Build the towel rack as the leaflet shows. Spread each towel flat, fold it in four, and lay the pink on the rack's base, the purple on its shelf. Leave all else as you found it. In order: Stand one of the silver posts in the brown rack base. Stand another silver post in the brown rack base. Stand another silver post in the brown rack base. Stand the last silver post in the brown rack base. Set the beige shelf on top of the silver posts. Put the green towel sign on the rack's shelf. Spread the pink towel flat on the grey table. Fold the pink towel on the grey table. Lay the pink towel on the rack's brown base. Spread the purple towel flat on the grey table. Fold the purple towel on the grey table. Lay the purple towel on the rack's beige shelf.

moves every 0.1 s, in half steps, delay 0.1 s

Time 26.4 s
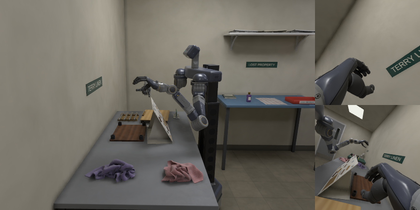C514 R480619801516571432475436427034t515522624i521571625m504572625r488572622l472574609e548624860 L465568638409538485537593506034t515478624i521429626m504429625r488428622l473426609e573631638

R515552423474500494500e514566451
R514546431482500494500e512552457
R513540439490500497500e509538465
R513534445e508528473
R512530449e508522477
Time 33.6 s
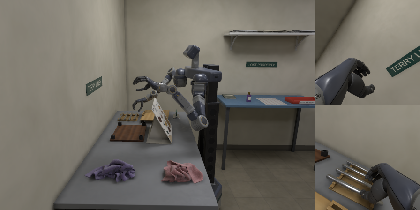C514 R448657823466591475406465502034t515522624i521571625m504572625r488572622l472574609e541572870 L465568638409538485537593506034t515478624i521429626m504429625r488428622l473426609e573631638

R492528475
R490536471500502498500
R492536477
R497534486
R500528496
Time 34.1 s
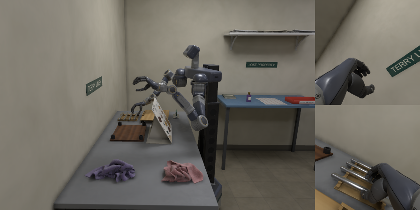C514 R446667816467591475406466502034t515522624i521571625m504572625r488572622l472574609e530578868 L465568638409538485537593506034t515478624i521429626m504429625r488428622l473426609e573631638

R502522498
R502514500
R502508500
hold
hold
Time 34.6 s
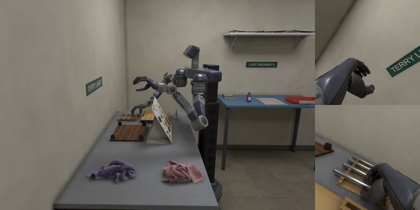C514 R446671816467591475406466502034t515522624i521571625m504572625r488572622l472574609e530582868 L465568638409538485537593506034t515478624i521429626m504429625r488428622l473426609e573631638

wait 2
Rt500503500i500497500m500497500r500495500l500496500
Rt500504500i500496500m500496500l500495500
Rt500504500i500496500m500496500r500495500l500495500
Rt500504500i500496500m500496500r500495500l500495500
Ri500496500m500496500r500495500l500495500
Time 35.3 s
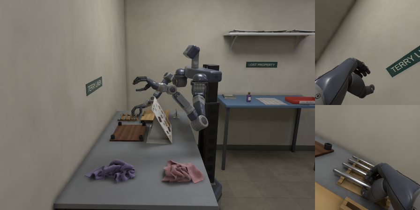C514 R446671816467591475406466502025t515527624i521567625m504567625r488565622l472568609e530582868 L465568638409538485537593506034t515478624i521429626m504429625r488428622l473426609e573631638

Rt500503500i500496500m500496500r500494500l500495500
Rt500503500i500496500m500496500r500494500l500495500
Rt500504500i500495500m500496500r500494500l500495500
Rt500499500i500495500m500496500r500494500l500495500
Ri500495500m500496500r500499499l500495500
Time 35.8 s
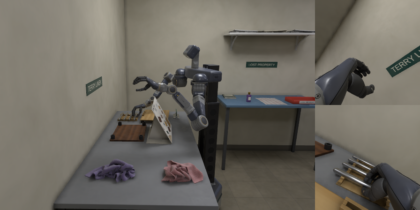C514 R446671816467591475406466502016t515529625i521560625m504560625r487558623l472560609e530582868 L465568638409538485537593506034t515478624i521429626m504429625r488428622l473426609e573631638

Ri500499500m500496500l500495500
Ri500501500m500496500l501495500
R502500500m500498500l501500500
R502500500t500508499i500495499l501499500
Rt501515496i500492497m500498498r500499500l500498499
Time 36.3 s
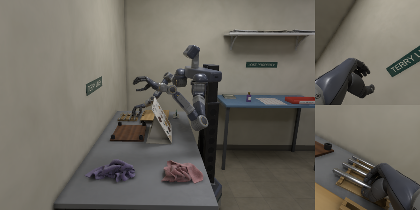C514 R446671816467591475406466502016t515527624i521559626m504557626r487558621l472557610e530582868 L465568638409538485537593506034t515478624i521429626m504429625r488428622l473426609e573631638

Rt501519495i499490497m500496498l500498499
Ri499491497m500496498l500498499
Rm500495498r500498499
Ri500490497
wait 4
R502498500
R502496500
R502484500
